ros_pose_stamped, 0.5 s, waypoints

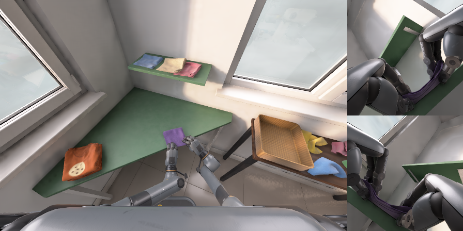R 496 -74 798, 64 60 -48, 35 32 88, 0, tips 17 34 125, 24 51 125, 6 51 127, -13 48 121. L 463 1 799, 88 5 -47, -48 6 -88, 0, tips 16 -35 124, 24 -51 125, 6 -50 125, -13 -48 121. Base. Head 0 50. Camera 127 0 1521, 64 0 -77, 0 -100 0
right_pose: {position: {x: 0.4956, y: -0.0740, z: 0.7980}, orientation: {x: 0.343, y: 0.788, z: 0.470, w: 0.204}}
right_gripper: {position: 0.0002}
right_thumb: {thumb_x: 0.0166, thumb_y: 0.0343, thumb_z: 0.1248}
right_index: {index_x: 0.0238, index_y: 0.0507, index_z: 0.1250}
right_middle: {middle_x: 0.0056, middle_y: 0.0514, middle_z: 0.1265}
right_ring: {ring_x: -0.0127, ring_y: 0.0482, ring_z: 0.1215}
left_pose: {position: {x: 0.4626, y: 0.0013, z: 0.7993}, orientation: {x: -0.598, y: 0.616, z: -0.336, w: 0.387}}
left_gripper: {position: 0.0000}
left_thumb: {thumb_x: 0.0162, thumb_y: -0.0348, thumb_z: 0.1242}
left_index: {index_x: 0.0238, index_y: -0.0506, index_z: 0.1250}
left_middle: {middle_x: 0.0056, middle_y: -0.0505, middle_z: 0.1252}
left_ring: {ring_x: -0.0126, ring_y: -0.0481, ring_z: 0.1214}
base: {forward: 0.0000, left: 0.0000, turn_left: 0.000}
head: {pan: 0.001, tilt: 0.881}

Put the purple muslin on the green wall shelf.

right_pose: {position: {x: 0.5327, y: -0.0255, z: 0.9432}, orientation: {x: 0.390, y: 0.792, z: 0.428, w: 0.191}}
right_gripper: {position: 0.0000}
right_thumb: {thumb_x: 0.0207, thumb_y: 0.0681, thumb_z: 0.1101}
right_index: {index_x: 0.0219, index_y: 0.0318, index_z: 0.1163}
right_middle: {middle_x: 0.0056, middle_y: 0.0389, middle_z: 0.1201}
right_ring: {ring_x: -0.0127, ring_y: 0.0474, ring_z: 0.1212}
left_pose: {position: {x: 0.5075, y: 0.0519, z: 0.9424}, orientation: {x: -0.598, y: 0.649, z: -0.331, w: 0.334}}
left_gripper: {position: 0.0004}
left_thumb: {thumb_x: 0.0204, thumb_y: -0.0666, thumb_z: 0.1102}
left_index: {index_x: 0.0219, index_y: -0.0316, index_z: 0.1162}
left_middle: {middle_x: 0.0056, middle_y: -0.0396, middle_z: 0.1193}
left_ring: {ring_x: -0.0122, ring_y: -0.0479, ring_z: 0.1213}
base: {forward: 0.0001, left: 0.0000, turn_left: 0.000}
